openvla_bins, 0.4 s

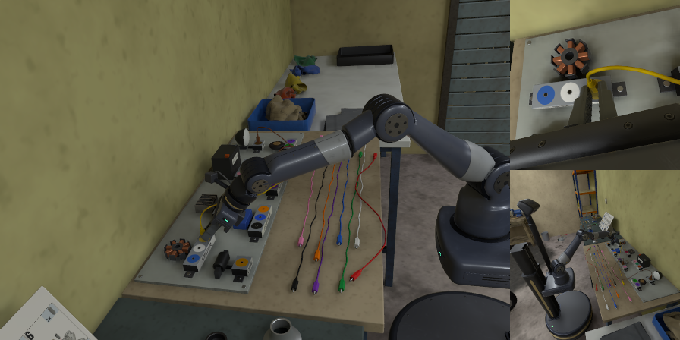R -125 166 1090, -58 69 44, 10 -48 87, 12. Base. Camera 684, -11 -88 -46

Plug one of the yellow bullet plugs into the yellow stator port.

126 119 123 128 128 128 0 128 128 128
